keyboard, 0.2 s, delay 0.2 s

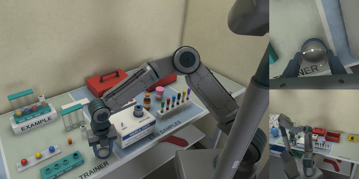R -122 709 560, -1 100 0, 93 1 36, 52. Camera 736, 1 57 82, 100 -1 0

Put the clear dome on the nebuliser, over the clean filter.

> d1 r36 w1 q2 x10
